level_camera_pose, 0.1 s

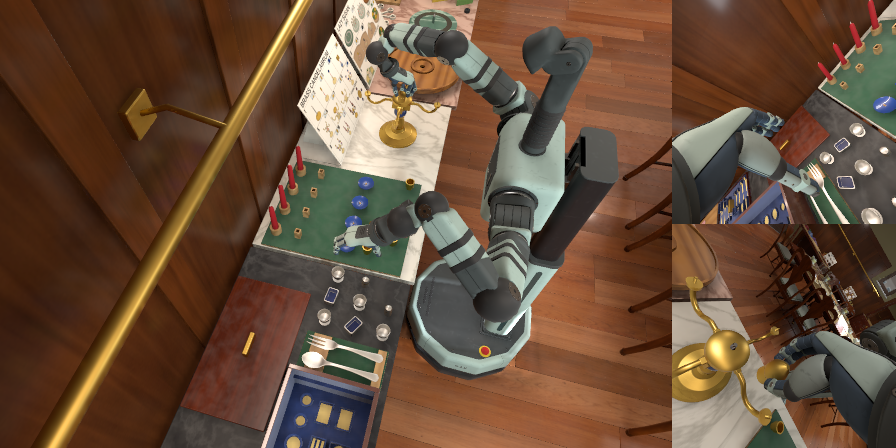R 205 1085 1272, 0 100 0, 100 0 5, 24, tips 12 21 105, 20 58 106, 5 57 105, -8 36 47. L 35 990 591, 0 100 0, 96 0 -27, 81, tips 13 10 103, 18 -89 104, 3 -89 105, -11 -90 102. Base. Camera 1344, -2 83 56, 100 2 0
R551771568500600500600500505024t500500500i500500500m500500500r500500500 L509747398500600500596500473081t500500500i500500500m500500500r500500500 B500500500

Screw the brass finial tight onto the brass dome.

R554772580500600500600500505009t501513497i499494498m500494498
